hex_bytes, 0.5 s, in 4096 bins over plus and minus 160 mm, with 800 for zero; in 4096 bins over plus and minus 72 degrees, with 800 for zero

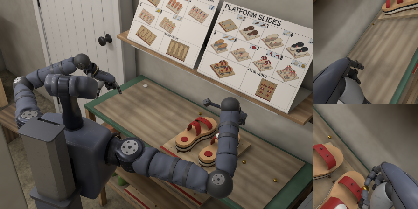R 302 1062 1262, 1 100 0, 47 0 88, 4, tips 18 33 106, 19 59 108, 7 44 66, -10 42 58, -22 41 53. L -248 1070 1546, 0 100 0, -96 0 -29, 72, tips 15 12 123, 15 -105 123, 6 -43 74, -10 -41 66, -22 -39 60. Base. Camera 1991, -1 59 81, 100 1 0

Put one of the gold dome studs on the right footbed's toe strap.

800800800800800800FC88008008008008008008007FB8148008028197FD7F280F80080080080080080040D800800800800800800800800800800800800800800800800800800
